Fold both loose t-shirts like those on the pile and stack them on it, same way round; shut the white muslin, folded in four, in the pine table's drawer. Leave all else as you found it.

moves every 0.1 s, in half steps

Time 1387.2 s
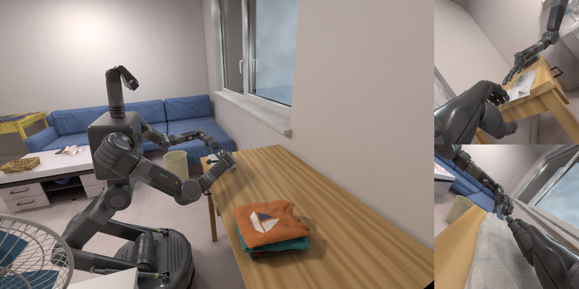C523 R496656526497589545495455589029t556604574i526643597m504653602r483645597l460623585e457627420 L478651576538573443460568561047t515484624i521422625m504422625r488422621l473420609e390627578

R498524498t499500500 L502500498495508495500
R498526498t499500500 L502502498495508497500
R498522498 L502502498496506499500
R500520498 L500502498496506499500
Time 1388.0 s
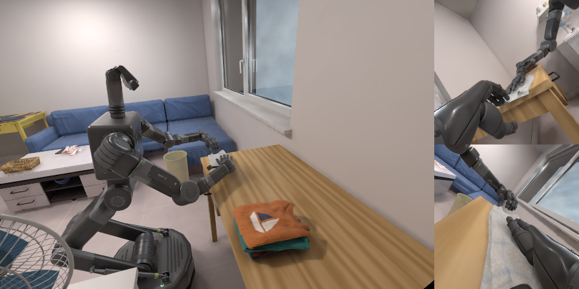C523 R497665526498589545496455589029t555604574i526643597m504653602r483645597l460623585e454630422 L479652575536568436467573560047t515484624i521422625m504422625r488422621l473420609e398625577

R498508498 L500500498498504498500
R498504498
hold
hold
R500500498
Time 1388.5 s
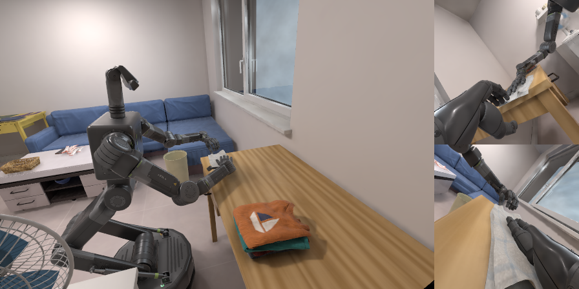C523 R496666526497589545496455589029t555604574i526643597m504653602r483645597l460623585e454630423 L479653575535567435469574559047t515484624i521422625m504422625r488422621l473420609e400624577

R500502498
R498504498
R498504498
hold
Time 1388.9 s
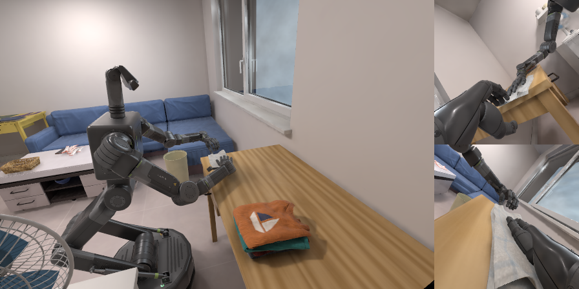C523 R496666526497589545496455589030t555604574i526644596m504654601r483645597l460623585e454630423 L479653575535567435469574559047t515484624i521422625m504422625r488422621l473420609e399624577

hold
R498502500i501500501
R498502502
R497502505
R497502507m500499501
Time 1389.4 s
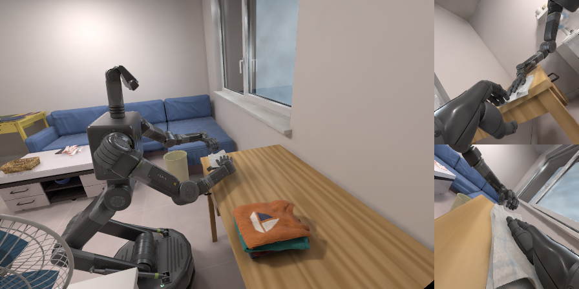C523 R496666527497589545496455589030t555604574i527644597m504654601r483645597l460623585e454630424 L479653575535567435469574560047t515484624i521422625m504422625r488422621l473420609e400624577

R495502509i500499500
R495502509
R495502509m500499502
R495502509
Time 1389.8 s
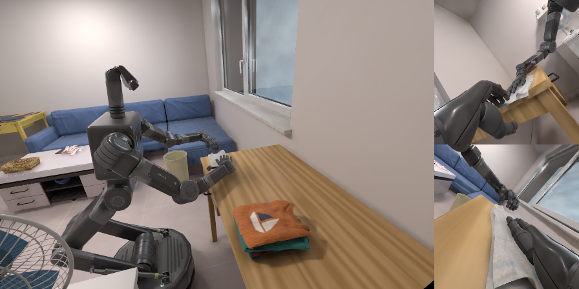C523 R496666529497589545496455589030t555604574i527643596m504654601r483645597l460623585e453630425 L479653575535567435469574559047t515484624i521422625m504422625r488422621l473420609e400624577

R495502507
R497502505
hold
R498502500
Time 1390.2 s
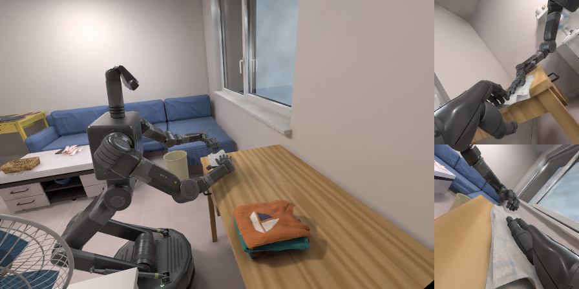C523 R495666530497589545496455589030t555604574i527643596m504654602r483645597l460623585e453630426 L479652575535567435469574559047t515484624i521422625m504422625r488422621l473420609e400624577

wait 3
R498498498t499500500m500498501 L499498496
R498492498
R498484498t498500500 L501498496
R500478498t500500501 L501498496
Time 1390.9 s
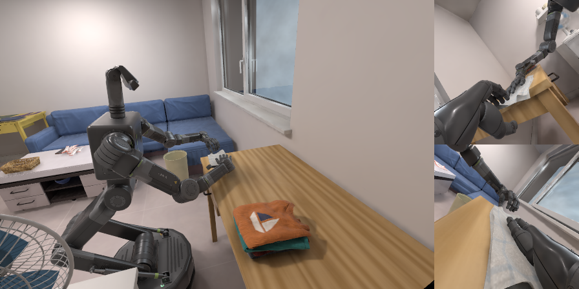C523 R495665531497589545496455589029t554604574i527643596m504652603r483645597l460623585e454629426 L479653575535567435469574559047t515484624i521422625m504422625r488422621l473420609e400624576

R500474498m500501499 L501498494
R499472496t501500500 L499498492
R500468498t501500500 L499498492
R499464494 L501498492
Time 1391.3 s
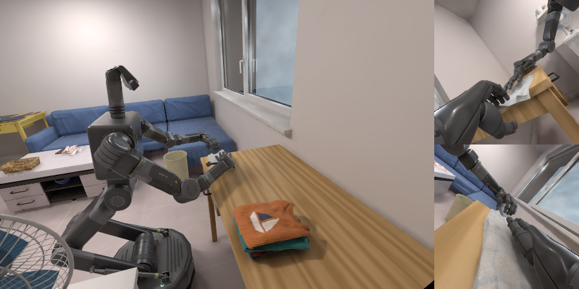C523 R495660530497589545496455589029t555604575i527643596m504653602r483645597l460623585e455628425 L479653574535567435469574559047t515484624i521422625m504422625r488422621l473420609e399624576

R501460482500502500500 L503498491
R504454463500506500500e515492455 L502498489
R508448438500510500500t501500500 L500498488
R511446419500510500500 L500498488
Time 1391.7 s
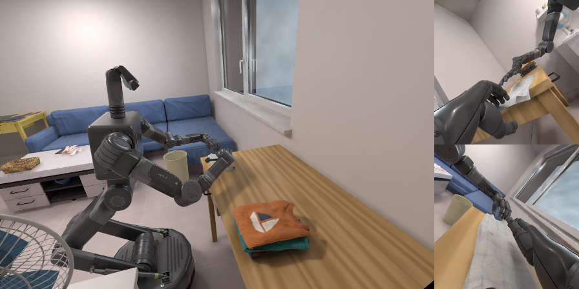C523 R497652524500590545499455590029t556604575i527643596m504653602r483645597l460623585e458627416 L480653573535567435469574559047t515484624i521422625m504422625r488422621l473420609e399625575

R515446406500512500500 L502496488
R517450402498514500500 L504496487
R517458402498514500500t498501500 L504498487
R518466408500514502500 L502498486
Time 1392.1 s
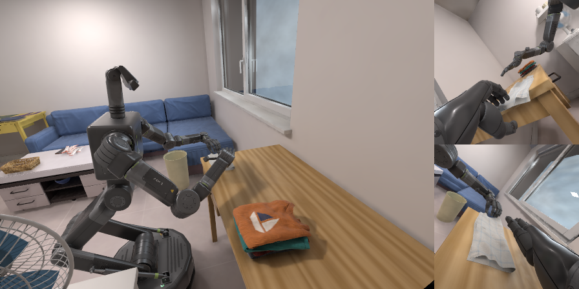C523 R500642504504590544507456590030t557603575i527643596m504653602r483645597l460623585e458625398 L481653570535567435469574559047t515484624i521422625m504422625r488422621l473420609e399626575

R517476418500512502500 L501496484
R516480422500512500500t500500499 L503496483
R515482429500510500500t501500500 L503498483
R515484431500510500500t500500499 L503498483
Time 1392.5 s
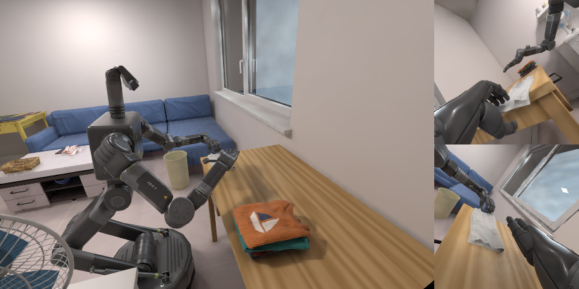C523 R504637488508590544515456588029t556604574i527643596m504653602r483645597l460623585e455624385 L482653567535567435469574559047t515484624i521422625m504422625r488422621l473420609e398628573

R514488435500510500500t500500501 L504498485
R512490437500510500500t499500500 L504496485
R511492444500508500500 L502496486
R510494448500508500500 L502496486
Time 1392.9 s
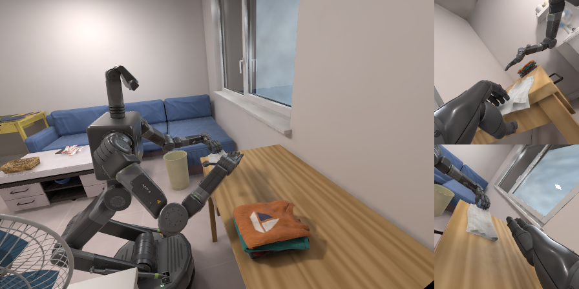C523 R507636476510590543521456587029t555604574i527643596m504653602r483645597l460623585e451622376 L483653565535567435469574560047t515484624i521422625m504422625r488422621l473420609e398629572

R511494454500506500500 L502498488
R508496460500506500500 L502498488
R504498477
hold
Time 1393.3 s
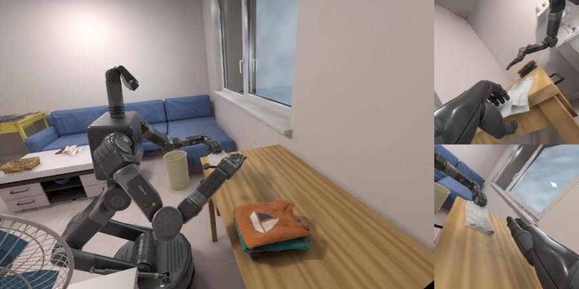C523 R509635468512590543525456586029t555604574i527643596m504653602r483645597l460623585e449621371 L483653562535567435469574560047t515484624i521422625m504422625r488422621l473420609e397630572

R500498498
hold
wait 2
L499496496t500497500i500502500m500503500r500502500l500501500
L501496494t500495500i500505500m500505500r500505500l500504500
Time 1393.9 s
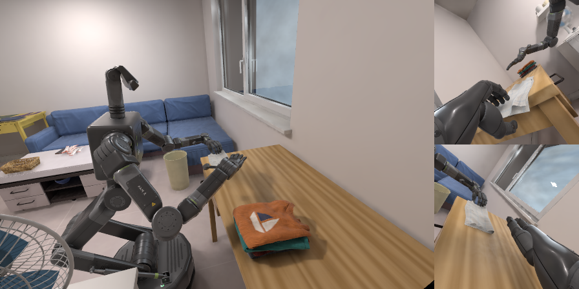C523 R509635468512590543525456586029t555604574i527643596m504653602r483645597l460623585e449621371 L483653562535567435469574560045t515483624i521423625m504423625r488423621l473420609e397630572

L501498492t500495500
L499496494t500496500i500505500m500505500r500505500l500504500
Lt500496500i500504500m500505500r500505500l500504500
L498494498i500504500m500505500l500504500
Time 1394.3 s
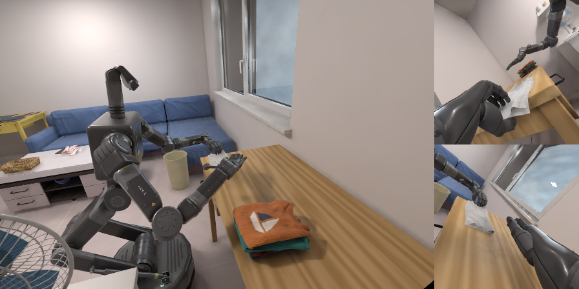C523 R509635468512590543525456586029t555604574i527643596m504653602r483645597l460623585e449621371 L484652561535567435469574560034t515478624i521429625m504430625r488429621l473426609e397630571

L498492498t500496500i500504500m500505500r500504500l500504500
L498490498t500496500i500504500m500505500r500504500l500504500
L500490500t500496500i500504500m500505500r500504500l500504500
L500492500t500496500i500504500m500505500r500504500l500505500
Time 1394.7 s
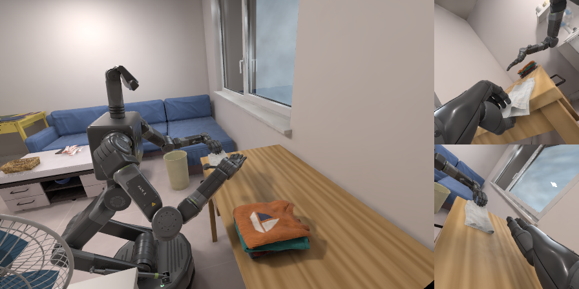C523 R509635468512590543525456586029t555604574i527643596m504653602r483645597l460623585e449621371 L484651561535567435469574560024t515474624i521434625m504436625r488434621l472431609e397630571

L498492498t500496500i500504500m500505500r500504500l500505500
L498490498t500496500i500504500m500505500r500504500l500505500
L498490498t500496500i500504500m500505500r500504500l500506500
L500490498t500496500i500505500m500505500r500504500l500506500
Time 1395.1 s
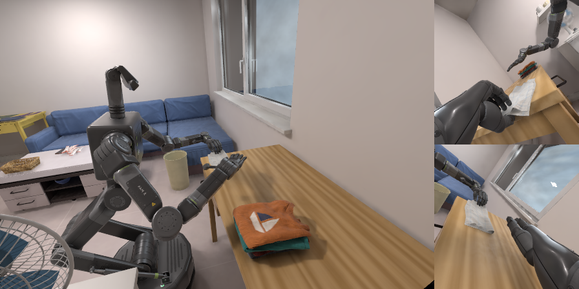C523 R509635468512590543525456586029t555604574i527643596m504653602r483645597l460623585e449621371 L484650561535567435469574560014t515469624i521439625m504442625r488439621l472437610e396630572

Lt500496500i500505500m500505500r500504500l500506500
L500494498t500496500i500505500m500505500r500504500l500506500
Lt499495500i500505500m500505500r500504500l500506500
Lt499495500i500505500m500505500r500504500l500506500
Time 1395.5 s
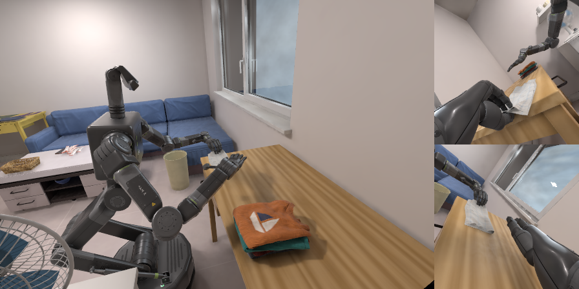C523 R509635468512590543525456586029t555604574i527643596m504653602r483645597l460623585e449621371 L484649561535567435469574560004t515465625i521445626m504448625r488444621l472445610e396630572

L498496498t500501500i500505500m500505500r500505500l500506500
Lt500501500i500505500m500505500r500505500l501506500
Li500506499r500505500
Lt500497499i500503499m500501499r500506500
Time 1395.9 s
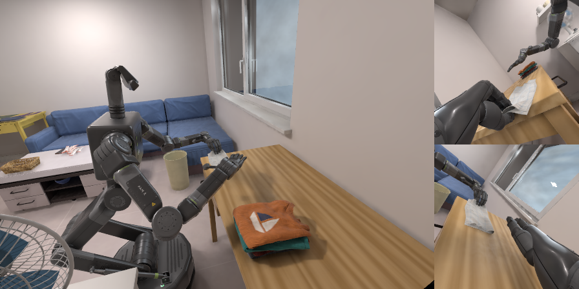C523 R509635468512590543525456586029t555604574i527643596m504653602r483645597l460623585e449621371 L484649561535567435469574560001t515467625i521450626m504452626r488449622l473451610e396630572

Lt501487497i499505498m500503498
Lt501485496i499505498
Lt501489497i499504498
hold
Lt501489497
Lt502488496i500506498
